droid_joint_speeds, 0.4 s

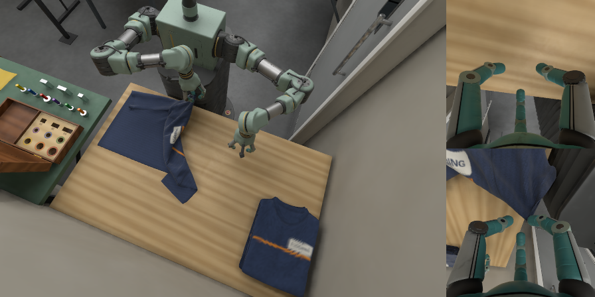R joints 106 -2 -79 114 -107 103 101, 290 120 975, 0 15 -99, -97 26 4, 30, tips 0 -23 147, 20 11 147, -20 12 146. L joints 110 72 -100 109 -121 118 -52, 418 412 919, 0 0 -100, 65 -76 0, 60, tips 0 38 147, 33 -19 147, -33 -19 147. Torso joints 255. Base. Camera 774 414 1822, -32 -8 -94, -36 93 4

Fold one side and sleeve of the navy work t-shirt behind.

[-0.03, -0.05, -0.02, -0.03, -0.04, -0.04, 0.03, 0.79, 0.000, 0.000, 0.000, 0.000, 0.000, 0.000, 0.000, 0.000, 0.000, 0.00, 0.00, 0.00, 0.00, 0.00, 0.00, 0.00, 0.58, 0.000, 0.000, 0.000, 0.000, 0.000, 0.000, 0.000, 0.000, 0.000, 0.000, 0.000, 0.000, 0.000]
